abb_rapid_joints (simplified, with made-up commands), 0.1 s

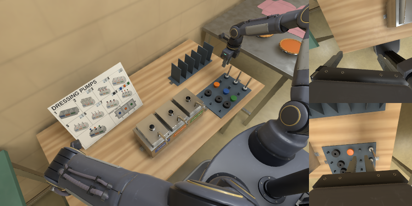R joints 39 43 17 80 -36 55 -7, 493 -451 150, 0 1 -100, 0 -100 -1, 24. L joints 9 9 -25 101 -14 60 -48, 359 446 304, 0 0 -100, -35 -94 0, 110. Torso joints 587. Base. Camera 157 346 906, 45 -32 -83, -64 -76 -5
T_ROB_R: MoveAbsJ [38.9,42.7,16.7,79.8,-35.9,54.7,-7.5], v10, fine, tool0;
T_ROB_R: g_MoveTo 23.7;
T_ROB_L: MoveAbsJ [8.8,9.4,-25.1,100.6,-14.3,60.5,-47.5], v10, fine, tool0;
T_ROB_L: g_MoveTo 109.6;
Set_torso [587.4];
Set_base [0.0,0.0,0.0];

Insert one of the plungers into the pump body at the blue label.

T_ROB_R: MoveAbsJ [42.1,45.7,16.7,72.9,-34.9,56.5,-13.5], v300, fine, tool0;
Set_base [0.0,0.1,0.0];
